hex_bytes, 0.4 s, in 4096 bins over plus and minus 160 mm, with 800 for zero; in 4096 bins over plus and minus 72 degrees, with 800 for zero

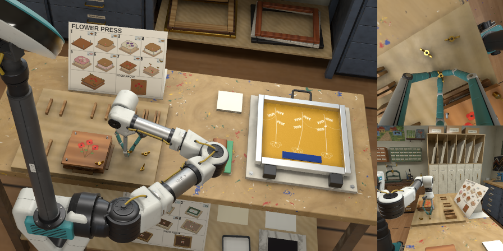R -149 1663 1181, 0 100 0, -91 0 -42, 11, tips 0 -10 199, 12 6 199, -10 6 199. Base. Camera 1695, 4 78 62, 100 -6 0

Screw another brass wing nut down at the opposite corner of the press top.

800800800800800800FFF80081F7EF7DF7E67F082D7E57F4800800800
